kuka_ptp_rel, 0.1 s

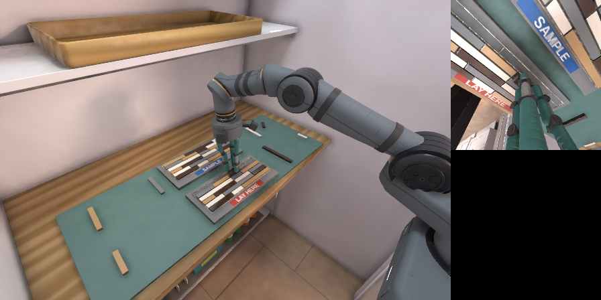R joints 24 -32 67 45 -29 92 -106, 659 -7 59, -16 -6 -99, 99 -4 -16, 24. Torso joints 751. Camera 256 472 612, 54 -58 -61, -71 -70 4

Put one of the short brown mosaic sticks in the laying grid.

PTP_REL {A1 -0.11, A2 0.14, A3 0.07, A4 -0.10, A5 -0.03, A6 0.06, A7 -0.05}
GRIP(18.8)
